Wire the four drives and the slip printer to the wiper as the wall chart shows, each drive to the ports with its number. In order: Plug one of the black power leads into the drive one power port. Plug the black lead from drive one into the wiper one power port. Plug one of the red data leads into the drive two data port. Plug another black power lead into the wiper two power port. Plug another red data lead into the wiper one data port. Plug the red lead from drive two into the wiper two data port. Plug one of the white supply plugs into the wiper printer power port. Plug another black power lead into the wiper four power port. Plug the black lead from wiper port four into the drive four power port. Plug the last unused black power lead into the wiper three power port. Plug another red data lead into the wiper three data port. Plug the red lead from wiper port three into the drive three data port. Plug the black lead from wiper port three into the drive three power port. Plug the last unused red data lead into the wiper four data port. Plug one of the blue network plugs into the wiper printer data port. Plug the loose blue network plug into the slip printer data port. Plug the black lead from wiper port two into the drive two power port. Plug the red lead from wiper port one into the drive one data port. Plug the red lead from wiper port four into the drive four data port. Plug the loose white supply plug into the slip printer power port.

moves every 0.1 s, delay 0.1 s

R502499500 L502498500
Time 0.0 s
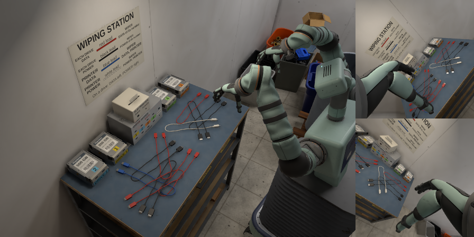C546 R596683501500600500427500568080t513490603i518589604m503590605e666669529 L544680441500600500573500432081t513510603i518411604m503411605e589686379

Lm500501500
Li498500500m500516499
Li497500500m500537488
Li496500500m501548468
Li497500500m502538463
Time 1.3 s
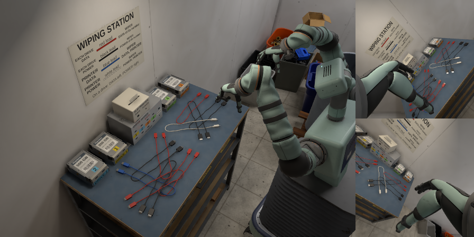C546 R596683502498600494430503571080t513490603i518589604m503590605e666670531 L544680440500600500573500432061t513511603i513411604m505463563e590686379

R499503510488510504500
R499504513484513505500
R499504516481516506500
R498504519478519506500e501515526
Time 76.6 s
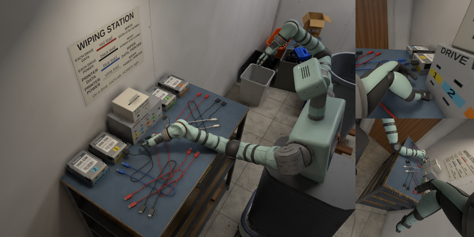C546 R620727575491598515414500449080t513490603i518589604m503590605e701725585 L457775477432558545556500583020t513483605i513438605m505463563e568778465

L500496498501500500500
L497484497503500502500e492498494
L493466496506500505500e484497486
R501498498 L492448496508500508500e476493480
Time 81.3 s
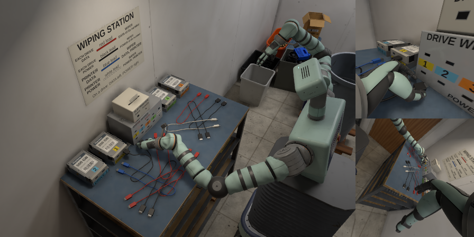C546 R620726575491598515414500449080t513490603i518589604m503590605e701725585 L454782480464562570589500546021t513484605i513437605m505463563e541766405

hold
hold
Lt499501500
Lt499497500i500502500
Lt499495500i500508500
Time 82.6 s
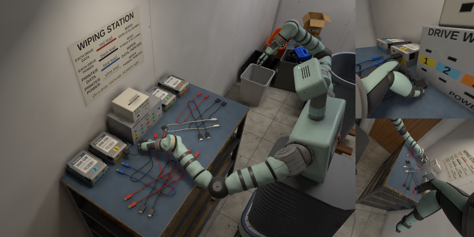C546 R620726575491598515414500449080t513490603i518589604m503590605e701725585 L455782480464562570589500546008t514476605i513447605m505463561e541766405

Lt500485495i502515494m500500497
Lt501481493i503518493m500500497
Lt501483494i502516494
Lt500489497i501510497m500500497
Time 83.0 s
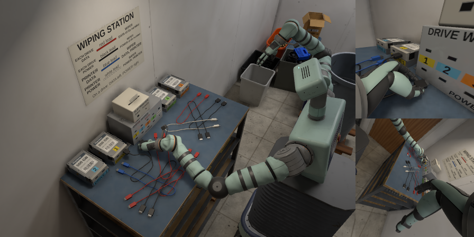C546 R620726575491598515414500449080t513490603i518589604m503590605e701725585 L455782480464562570589500546008t514476604i515447605m505463558e541766405

Lt499492498i499508498
L501496499t500490497i500510497m500500497
L503485498500498500500t500487496i501514495
L505473497500495500500t501487496m500500498
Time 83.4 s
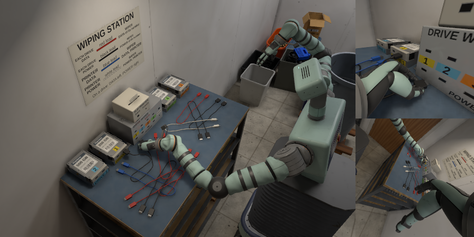C546 R620726575491598515414500449080t513490603i518589604m503590605e701725585 L455780480463562569588500547008t513476604i513446605m505463555e541766405

L507469497500486499500t501486496i502515495m500499498e496492511
L508471496500476499500t502483495i503517494e496496523
L508482494500472499500t502479493i504520492e498502530
L506496493500473498500t502476491i504523490e500506532
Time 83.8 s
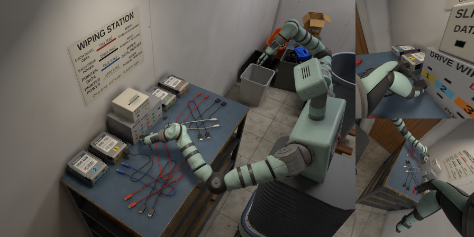C546 R620726575491598515414500449080t513490603i518589604m503590605e701725585 L457769477445562556570499571008t514475604i514447605m506462553e540765412

L499510497499481499500t502474489i504526488e501505527
L495518502499491499500t504471487i503529485
L496512502500496500500t505472488i502528486
Lt505480493i503521492m500500499
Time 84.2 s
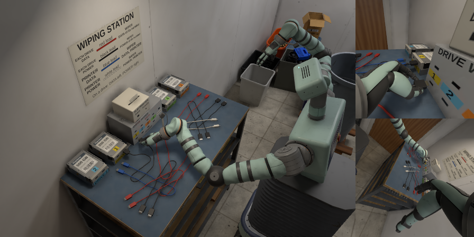C546 R620726575491598515414500449080t513490603i518589604m503590605e701725585 L455775477437563545556498583008t512475604i513447605m506462553e541766420

L501499499500500500500t503487496i502514496
L501499499t503488497i499513496
Lt505486496i494515494
L501499499t505486496i499515495
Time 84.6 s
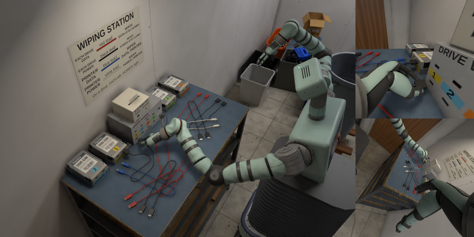C546 R620726575491598515414500449080t513490603i518589604m503590605e701725585 L456775477437563544556498583009t514476605i513447605m506462552e541766420

Lt503488496i501512496
Lt501489497i501510497
Lt500490497
L499499499504501500500
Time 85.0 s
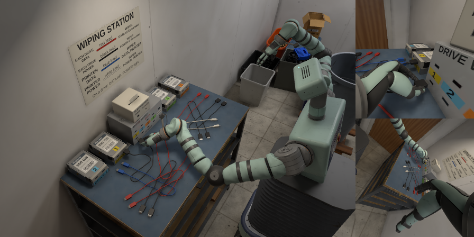C546 R620726575491598515414500449080t513490603i518589604m503590605e701725585 L455775477437563545557497582009t516476604i513446605m506462552e541766420

L496499500508503500500t499489497
L495499500506503500500
L496499500503502500500t500488497i502512497m500500501
L497499500t500488497
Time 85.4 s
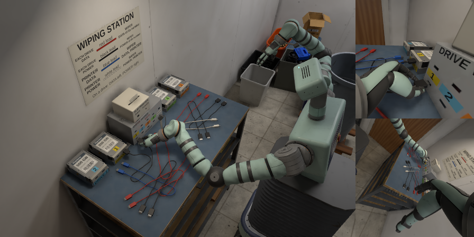C546 R620726575491598515414500449080t513490603i518589604m503590605e701725585 L453775478439560552559491580009t515476604i513446606m506462552e541766418

L499498499500499500500i502512496
L500498499500496500500i502513496
L499499500500494500500t501489497i502511496
L500499500500492500500t500490497i501509497e502504518
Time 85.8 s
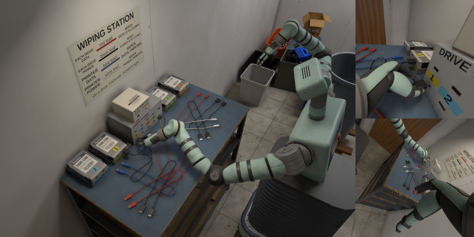C546 R620726575491598515414500449080t513490603i518589604m503590605e701725585 L453775477436560548554491584009t514476605i513447605m506462553e541766421

L501499501500491500500t501488497i502511497
L500499503500492500500t502485495i502514495e503502522
L501498504500493501500t503479493i504520493
L501499503t504477492i504523491
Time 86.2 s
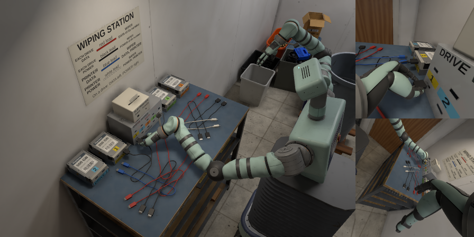C546 R620726575491598515414500449080t513490603i518589604m503590605e701725585 L453775478431560540544491589008t513475604i514446606m506462553e542768428

L500499502500498500500t504474489i505526488
Lt504473489i503529486
Lt504474489
Lt504476490i505526489
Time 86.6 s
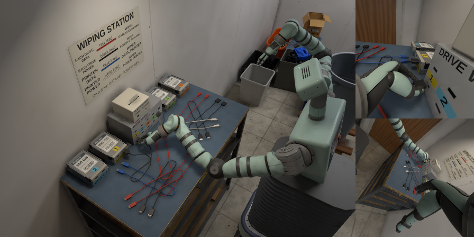C546 R620726575491598515414500449080t513490603i518589604m503590605e701725585 L453775479430560539543491590008t513475604i513446605m506462553e542768430

Lt503478491i504523490
Lt503482493i504520492
L502500499t502484494i503519493
L506500498t503482494i501521492e504508501
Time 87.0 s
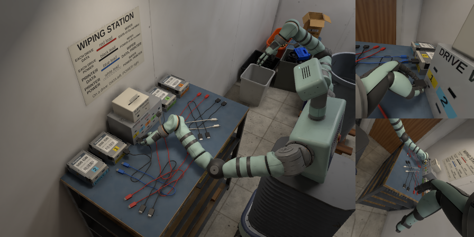C546 R620726575491598515414500449080t513490603i518589604m503590605e701725585 L454775478430560539543491590008t514475604i515446606m506462553e542768429

L506499498t503479493i501523491e504508502
Lt503484495i501517494
Lt502489497i501511496
Lt501491497i501509497
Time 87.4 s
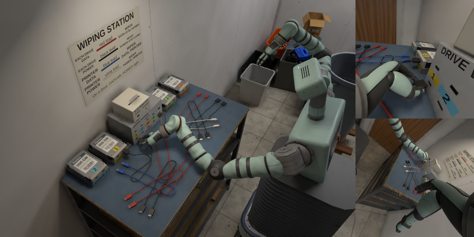C546 R620726575491598515414500449080t513490603i518589604m503590605e701725585 L455775478430560540543491590009t515476604i513446605m506462553e543770429

Lt500492498i501509498
L500498498497506501500t500491498i502510497
L499497498493512502500t500487497i502514496
L499497497492515503500i502513496
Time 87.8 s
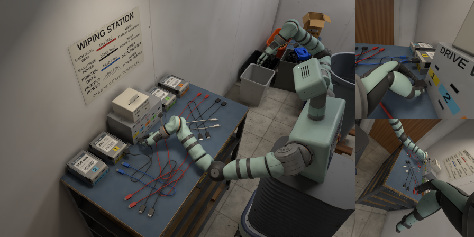C546 R620726575491598515414500449080t513490603i518589604m503590605e701725585 L455775478433561542551497586009t515476605i513447605m506462553e543770426

L499498496492515502500t500487496
L498498498494511501500t500486496i502514496
L496498500498506501500t500487496i502513496
L497498500t500491498i502510497
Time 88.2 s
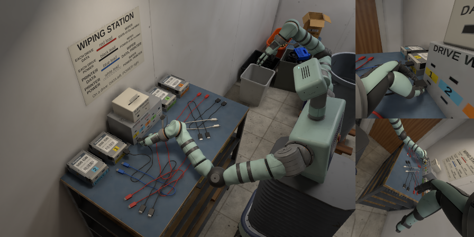C546 R620726575491598515414500449080t513490603i518589604m503590605e701725585 L453775478439563548565505576009t514476605i513446606m506462553e542769420

L499499499500499500500t500492498
L499499499500496500500i501509497
L500499499501494500500
L500499500501492500500t501489497i501510497
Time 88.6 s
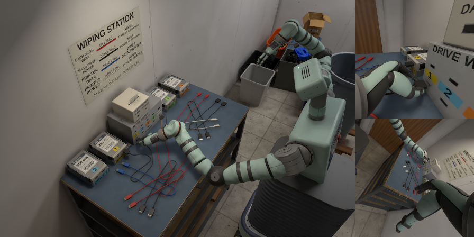C546 R620726575491598515414500449080t513490603i518589604m503590605e701725585 L453775478437563545561505579010t513477605i513447605m506462553e542769422

L500498500500491500500t502488497
L500498502500492500500t503485496i502512496
L500499503500492500500t504482495i503515495
L500499502t504480493i503518493
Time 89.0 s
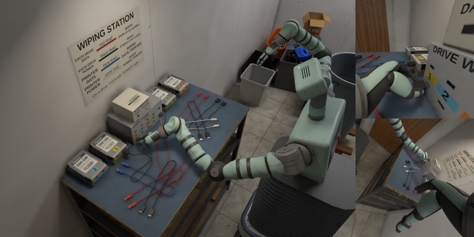C546 R621726575491598515414500449080t513490603i518589604m503590605e701725585 L453775479432563537551505586009t512476605i513447605m506462553e543769429

L500500501500498500500t505478492i504520492
Lt505476491i504522491
Lt505475490i503524489
Lt506471487i502530485
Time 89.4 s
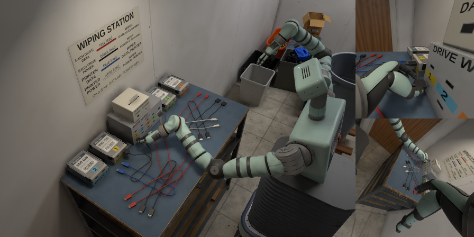C546 R620726575491598515414500449080t513490603i518589604m503590605e701725585 L453775479431563536549504587008t512475604i513447605m506462553e543769430

L499498499t506472488i506527487
Lt506475490i505525489
Lt505477491i504523490
Lt504479492i504521492
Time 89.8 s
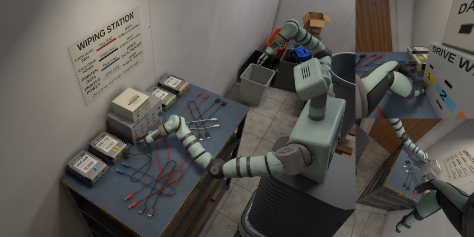C546 R621726575491598515414500449080t513490603i518589604m503590605e701725585 L453775479431563536550505587008t513475604i513447605m506462553e543769430

L499500499502500501500t504482494i503518494
L499501499505499502500t504483494
L498500500507497501500t504481493i499521491
L498500501508494498500t504483495i501518493
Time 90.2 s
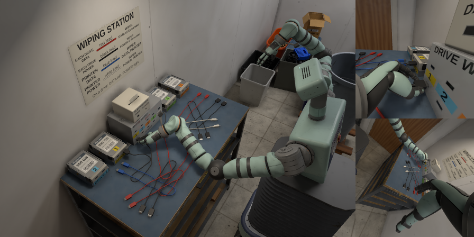C546 R620726575491598515414500449080t513490603i518589604m503590605e701725585 L453775479430560538548500588008t513475604i513447606m506462553e543769430

L498500501t505484495i502516494e502498514
L498500502498500501500
L498500501498500501500
L497500501503496498500t505480493i503518493
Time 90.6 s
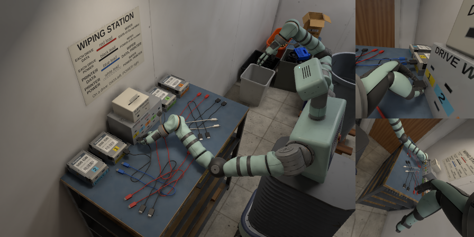C546 R621726575491598515414500449080t513490603i518589604m503590605e701725585 L453775480429560537545498589009t513476604i513447605m506462553e544770433

L497500501505495497500t506477492i504522491
Lt506475490i504523490
Lt507474490i505524489
Lt507475490
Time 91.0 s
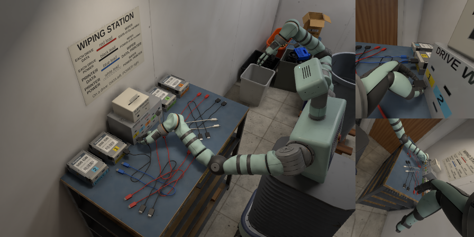C546 R621726575491598515414500449080t513490603i518589604m503590605e701725585 L453775480429560536541493591008t512475604i515447605m506462553e544769435

hold
Li504523490
L498499500500501501500t508466483i507531483
L497500500500503502500t509463480i508535479
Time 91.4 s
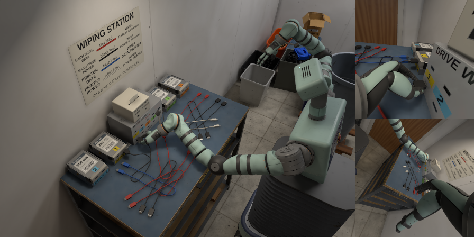C546 R621726575491598515414500449080t513490603i518589604m503590605e701725585 L453775480429560537541494591008t512475604i514447605m506462553e544769435

L497500500501504501500i507536478
L497500499501503501500t509463479
L496500500502500500500
L495501502505496497500
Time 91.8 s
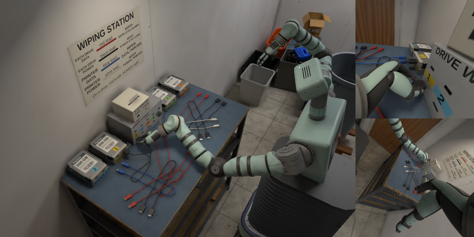C546 R621726575491598515414500449080t513490603i518589604m503590605e701725585 L452775480429559540544492590007t512475604i513447605m506462553e544769433

L494501503
L494501503498501501500
L493501503t507463480i508536478
L493502504502498499500
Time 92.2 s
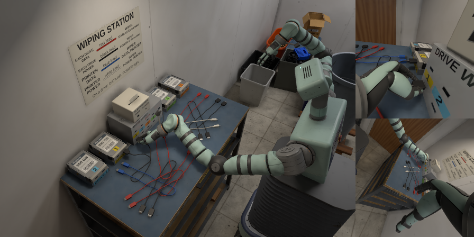C546 R621726575491598515414500449080t513490603i518589604m503590605e701725585 L451775481429559539543492590007t510474604i513447605m506462553e544768435

L496501503505496498500
hold
L497502502501499499500
hold
